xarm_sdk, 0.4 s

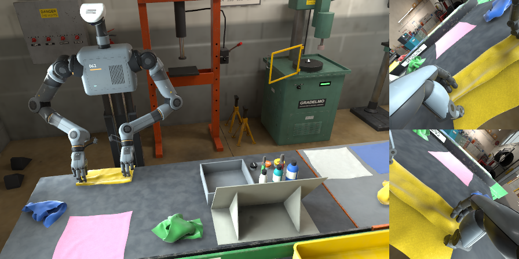R 399 -181 839, 1 -1 -100, 100 -5 1, 42, tips 17 18 124, 26 76 125, 6 76 124, -13 40 67. L 404 42 841, 1 0 -100, -100 5 -1, 42, tips 17 -18 123, 26 -76 125, 6 -76 124, -13 -40 67. Base. Camera 1659 220 1782, -86 14 -50, 18 98 -4
right.set_servo_cartesian([398.6, -181.3, 839.5, 179.5, 0.4, 86.9])
right.set_gripper_position(368)
right.move_thumb(17.0, 17.8, 123.9)
right.move_index(26.2, 75.9, 125.0)
right.move_middle(5.6, 75.8, 124.5)
right.move_ring(-13.1, 40.3, 66.7)
left.set_servo_cartesian([404.0, 41.9, 840.7, -179.7, 0.2, -92.8])
left.set_gripper_position(372)
left.move_thumb(16.8, -17.7, 123.5)
left.move_index(26.2, -76.3, 124.5)
left.move_middle(5.6, -76.1, 124.4)
left.move_ring(-13.1, -40.2, 66.7)
base.move(0.0, 0.0, 0.0)

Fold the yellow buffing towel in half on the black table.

right.set_servo_cartesian([401.8, -181.1, 839.3, 179.5, 0.4, 86.9])
right.set_gripper_position(264)
right.move_thumb(17.0, 23.8, 123.9)
right.move_index(25.2, 69.9, 125.0)
right.move_middle(5.6, 70.8, 124.5)
right.move_ring(-13.3, 40.7, 66.8)
left.set_servo_cartesian([407.4, 42.1, 840.5, -179.7, 0.2, -92.8])
left.set_gripper_position(276)
left.move_thumb(16.8, -23.7, 123.5)
left.move_index(26.2, -71.3, 124.5)
left.move_middle(5.6, -71.1, 124.4)
left.move_ring(-13.3, -39.9, 67.2)
